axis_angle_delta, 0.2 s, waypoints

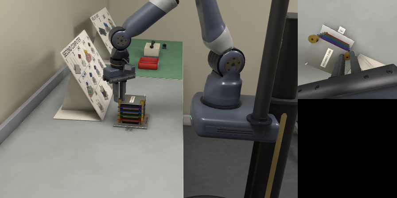R 449 131 109, 0 -1 -100, 71 70 -1, 15. Base. Camera 263 1322 605, 6 -92 -38, -100 -8 4

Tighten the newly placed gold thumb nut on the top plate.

position: 0.1 0.1 0.0; rotation: 0.01 -0.01 -1.00 25.1; gripper: 0.8
base: 0.0 0.0 0.0
